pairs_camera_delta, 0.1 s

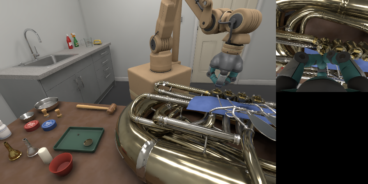R 320 -36 537, -5 86 51, 51 46 -73, 3, tips 0 -10 109, 12 7 111, -11 6 111. Camera 511, -8 -87 -49

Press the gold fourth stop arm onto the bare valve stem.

position x=+2 y=+6 z=+3 rotation rx=+0.4 ry=-7.5 rz=-2.9 grip=-3 thumb thumb_x=+0 thumb_y=+2 thumb_z=-2 index index_x=-4 index_y=-2 index_z=-3 middle middle_x=+3 middle_y=-1 middle_z=-3
